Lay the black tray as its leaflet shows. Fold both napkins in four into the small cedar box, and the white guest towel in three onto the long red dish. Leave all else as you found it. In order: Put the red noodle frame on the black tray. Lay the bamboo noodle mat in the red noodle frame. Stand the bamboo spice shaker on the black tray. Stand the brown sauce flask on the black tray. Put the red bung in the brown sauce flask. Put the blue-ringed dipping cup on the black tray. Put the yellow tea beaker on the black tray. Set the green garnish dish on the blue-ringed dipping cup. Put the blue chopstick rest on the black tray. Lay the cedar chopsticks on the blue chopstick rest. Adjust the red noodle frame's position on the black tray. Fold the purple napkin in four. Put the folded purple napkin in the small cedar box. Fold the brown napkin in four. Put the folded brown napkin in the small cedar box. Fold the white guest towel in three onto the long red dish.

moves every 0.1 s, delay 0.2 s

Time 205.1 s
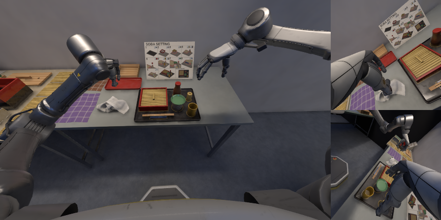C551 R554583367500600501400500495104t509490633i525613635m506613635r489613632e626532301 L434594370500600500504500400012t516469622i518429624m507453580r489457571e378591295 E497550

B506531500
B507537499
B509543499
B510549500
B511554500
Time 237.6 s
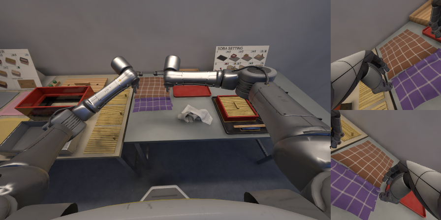C551 R500628399500600491494509599034t514525634i525576636m507575636r488576631e578566330 L448628396501600491506491401034t514475634i525424636m507424635r489424631e399599304 E497550

R501500498501498500500t500502500i500498500m500498500r500499500 L500500497501503501500t501497500i500502500m500501500r500502500
R501501496501495500500i500499500m500499500r500496500 L500501496501506501500t500498500i500501500r500504500
R501502494501491500500t501507499i499496499m500497499 L501501495501509500500t501493499i500504500m500502500
R501503493501488500500t500501500i500498500m500498500r500500501 L501502493501511500500t500498500i500502500m500501500r500501500
R501504492501487500500t500503500i500498500m500499500r500499500 L501503491501513500500t500499500r500501500
R500504492501486500500t501510498i499494499m500497499 L500504491501515500500t500492498i500505498m500503499
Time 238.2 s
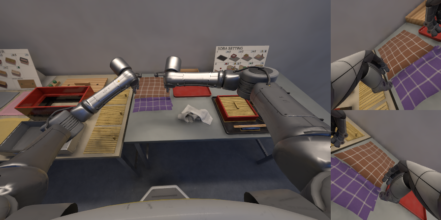C551 R500628398501600492487508599029t515528634i525574635m507574635r488573631e580566330 L447628395499600492498492400029t515471634i525426636m507425635r489427631e397599303 E497550

R500503492502485500500t500501500i500499500m500499500 L500504491502516500500t500501500i500501500m500501500
R500503492502484501500t499497500 L500504491502515499500t500502500m500502500
R500504491501484501500t499494501 L500504491501515499500t499504501e489496495
R501504491501485500500 L500504491501515500500
R501504492501485500500 L500503491502515500500
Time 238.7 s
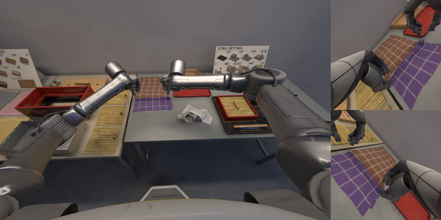C551 R500631394503600496460505592022t516532634i525571635m507571635r488572631e586567328 L448631391497600495471495405025t515469634i525429635m507427635r489428631e391600299 E497550

R501504492501485500500e505496499 L500503491502515500500
R501504491502485501500e506494499 L500503492501515500500
R501503491502485501500e505497499 L500504491501515500500
R501504492501485500500 L500504491501515500500
R501504492501485500500 L500504491501516500500
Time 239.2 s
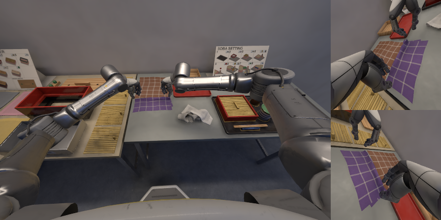C551 R500634390504600500435503576026t515530634i525571635m507571635r488572631e590565326 L448634387496600499444497417026t515470634i525429636m507428635r489428631e385598295 E497550

R500504492501485500500 L500504491502515499500
R500504491501485500500 L500504491502515499500
R501503491501485500500 L500504491501515500500
R501503492502485501500 L500503491501515500500
R501505492502485501500 L500504491501515500500
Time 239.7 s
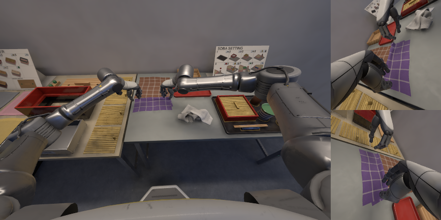C551 R500636386504600503416501554026t515530634i525571635m507571635r488572631e593563326 L447636382497600504422500437026t515470634i525429636m507428635r489428631e381596293 E497550

R501507491501485500500 L500506492501515500500
R501509492501485500500e494495503 L500509492501516500500
R500512492501485500500 L500513492501515500500
R501516493500485499500 L501516492501515500500
R501518493500485499500 L501518492500515501500
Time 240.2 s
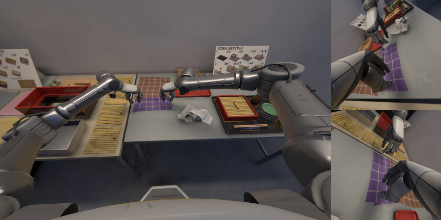C551 R500640383501600507404499528026t515530634i525571635m507571635r488572631e593560326 L447640379498600507407501462026t515470634i525429636m507428635r489428631e379594293 E497550

R500516493501486500500 L501516493500514501500
R500515493501487500500 L500514494500512500500
R501511495500490500500 L500511494500510500500
R500507496500493500500 L501508495501507500500
R501504497
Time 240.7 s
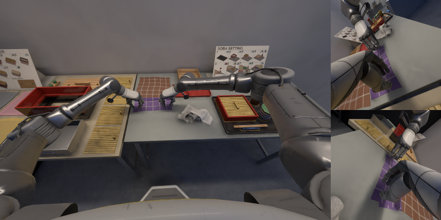C551 R500650380500600509400500501026t515530634i525571635m507571635r488572631e589566327 L447650375499600509401500488026t515470634i525429636m507428635r489428631e381596294 E497550

L500500499500501500500
L500499499
hold
L501499499
hold
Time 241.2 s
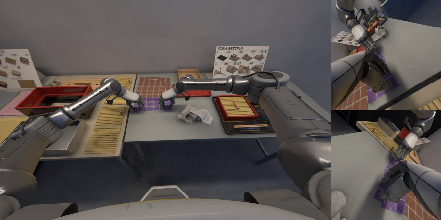C551 R500652379499600509400499495026t515530634i525571635m507571635r488572631e589568326 L447652374500600509400501495026t515470634i525429636m507428635r489428631e382596294 E497550

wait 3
R500502500499500500500 L500502499499500500500
R500505501498499500500 L500506500498500501500
R500507501498499499500 L501507501497499501500
R500507500498500499500 L501506501497499500500
hold
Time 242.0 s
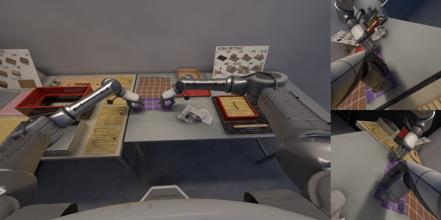C551 R500653379499600507400499494026t515530634i525571635m507571635r488572631e587570327 L447653374500600508400500495026t515470634i525429636m507428635r489428631e383597295 E497550

R501500498
hold
hold
hold
hold
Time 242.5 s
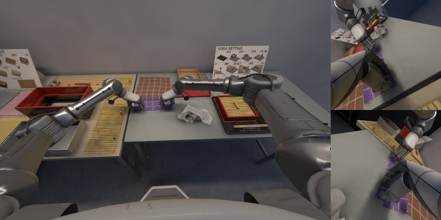C551 R500655379500600505400500494026t515530634i525571635m507571635r488572631e586571327 L448655375500600505400500494026t515470634i525429636m507428635r489428631e385597296 E497550

R500499500 L501500500
R500499500
hold
L500499499
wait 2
R500500499 L500500499
R500502499 L500501499
R501503499 L500502499i500499500
R501504499 L500503499
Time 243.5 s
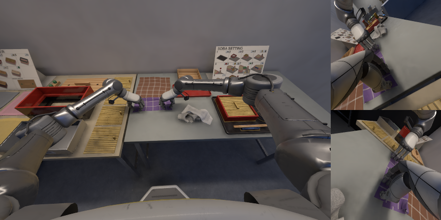C551 R500655380500600505400500494026t515530634i525571635m507571635r488572631e586571327 L448656375500600505400500494025t515470634i525429635m507428635r489428631e385597296 E497550

R501505499
L500503500500500501500i501499500
Lm500500501
Rm499501500
R501505499 L500503499
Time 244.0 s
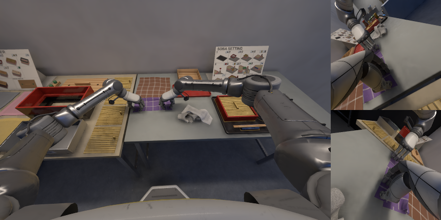C551 R500656381500600506400500494026t515529634i525571635m507571635r488572631e585572328 L448656376500600505400500494025t515470634i525429635m507429635r489428631e385597297 E497550

Ri500501501
Rt500501500m500501500 Li500499501m499499501
R500505499t501503500i500498500m501497500r500497500 L501503499t501496500i500502501m500503500r500504500
R499505499t501505500i500495500m501495500r500496500 L502503499t501495500i500504500m500505500r500505500
R498504499r500496500 L503503500t501495500i500505500m500505500r500505500
R497504499t501504500i500496500m500495500r500496500 L504503500t501496500i500505500m500505500r500505500
R497503499t501504500i500495500m500495500r500496500 L504503499t501495500i500504500m500505500r500505500
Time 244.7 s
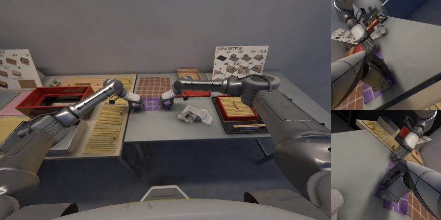C551 R499656381499600505400500494020t515532634i525568635m507568635r488569631e584572328 L448656376500600505400500494018t516467634i525432635m507433635r489432631e385598297 E497550

R497503499t501504500i500496500m500495500r500496500 L504503499t501495500i500504500m500505500r500506500
R496503499t501505500i500496500m500495500r500496500 L505503499t501494500i500504500m500505500r500506500
R496503499t501506500i500496500m500495500r500496500 L505503499t501493499i500504500m500505500r500506500
R496503498t501506500i500496500m500495500r500495500 L505502499t501493499i500504500m500505500r500506500
R496503498t501506500i500495500m500495500r500495500 L506502499t501493499i500504500m500505500r500506500
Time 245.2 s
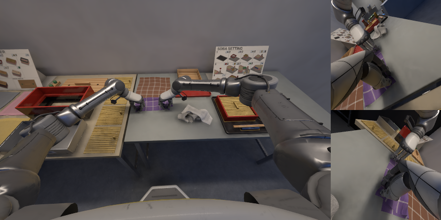C551 R497656381500600506400500494009t516535635i525561635m507560635r488563631e583572328 L450656376499600505400499494007t516463635i525440635m507441635r489441632e387598298 E497550

R497503498t501507500i500495500m500495500r500495500 L505502499t501494500i500504501m500505500r500505500
Rt501507500i500495500m500495500r500495500 Lt501494500i500504500m500505500
Rt501508499i500495499m500496500r500495500 L501503498t501497499i500504499m500502499
R500503498i500497499m500499499r500496500 Lt502487496i499507498m499505498
Rt502514496i498494498m499496498r500497500 Lt503478492i497510496m499508496
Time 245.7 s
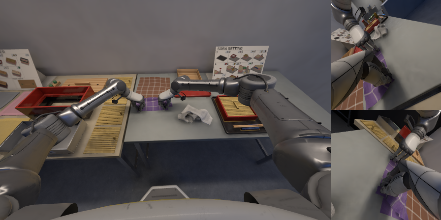C551 R496656380500600506400501494000t517541636i525554636m507554636r488555631e582572328 L452655376499600505400499494000t517459636i525445636m507446637r489449632e387598298 E497550

Rt503522492i497491496m499493496 L500503499t503472490i496513495m499509496
Rt503527489i496487495m499491496 Lt503473490
Rt503523490 Lt503474490
R501503499t502522491 Lt503474490
Rt502522491 Lt503474490
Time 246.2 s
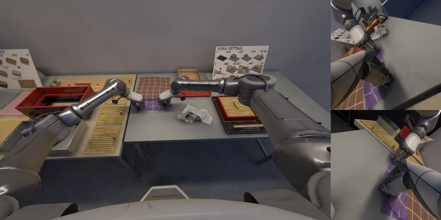C551 R496656380500600505400500494000t518547634i525554636m506549634r488551631e582572328 L452655376499600505400499494000t517458635i524444636m506447636r489449632e387598298 E497550

Rt502522491 Lt503474490
R500501499t502522491 L500501499t503474490
R500497500t502522491 L500497500t503474490
R501491501t502522491 L500492501t503474490
R501485501t502522491i497486494 L501486502t503475490
R500480501t502522491 L501480502t503475490m500508496
R500477501t502521491 L500477502t503475490i497516494
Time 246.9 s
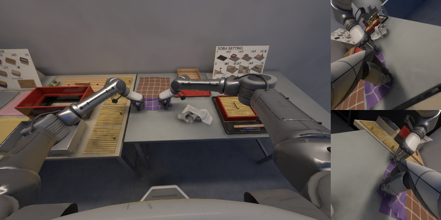C551 R496654380500600505400500494000t518547634i525555636m506549634r488551631e582571328 L452654376499600505400499494000t517457635i524444636m506447636r489449632e387597297 E497550

R501476502t502521491 L500477504t503475490
R501477502t502521491 L500478504t503474490
R500478502t500498500i499500499m500506501r500504500e496488504 L500479504t503474490
R500480502 L500480504t503474489
R500483501 L500483502t503474489
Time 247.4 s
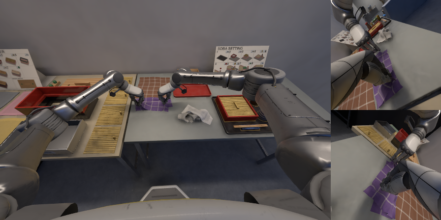C551 R496643382500600506400500494000t518548634i526555636m506549634r488551631e584566329 L452643378499600505400500494000t517457636i524445636m507447636r489449632e386592300 E497550

R500487500t501510497i498492498m500501500 L501487501t503474489
R500491500t500505499i499495499m500501501 L501491501t503474490
Rt500502500i499496499m500502501 Lt503474490
R501499499t500499500i499498499 Lt503474490
Rt500500499 Lt503474489
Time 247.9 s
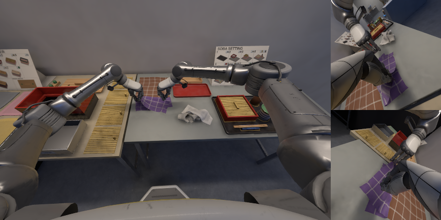C551 R495635383500600505400500494000t518548634i525557636m506552634r488555631e585561329 L452635380499600505400500494000t517457635i524445636m507447636r489449632e386588302 E497550

Lt503474489
Rt501503499 Lt503474489
Rt501505498 Lt503474490
Ri501501500 Lt503474490
Lt503474490
Rt501506498i501503500m500499500 Lt503474489
R500501498500501500500t500501499i501505500m501503500r500504500 Lt503474489
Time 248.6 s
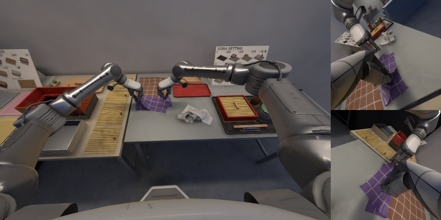C551 R496635383500600505400500494000t517543634i525553635m506554635r488555631e585561329 L452635380499600505400500494000t517457636i524445636m507447636r489449632e386588302 E497550

R499503496500503500500t498490500i501514502m501513501r500513501 L500500498t503474489
R497505495500505500500t497481500i502522502m500515500r500517500 L500502497t503474490
R496506494499506500500t497482500i501521501m500518500r500512499 L500503497t503474490
R495508492499508501500i499514499r500510499 L500504497t503474490
R495510491499509501500i499505498r500506500 L500504497t503474489
R496510491499509500500t500499500e499500500 L500504497t503474489
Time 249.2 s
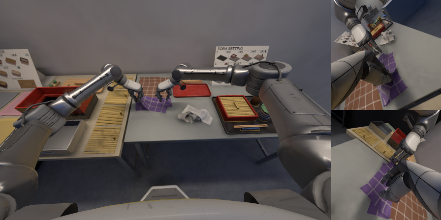C551 R494637381500600504400500501027t515527634i526572638m507570635r488571631e585561329 L452636379499600505400500494000t517458635i524445636m507447636r489449632e386589302 E497550

R496510491500509500500 L500504496t503474489
R495511491500510500500 L500504496t503474490
R495512491499509500500t500501500 L500504497t503474490m499508496
R496514493499506501500 L500504497t503474490
R497517494500503501500 L500504497t503474489
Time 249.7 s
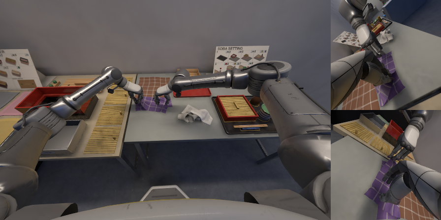C551 R492644377501600503402500519037t514524634i525577636m507577635r488577631e586561329 L452639378499600505400500494000t517458635i524445636m507447636r489449632e385590300 E497550

R498516495 L500503497t503474489
R499511497 L501502498t503474489
R500506498 Lt503474489
Lt503474489
Lt503474489
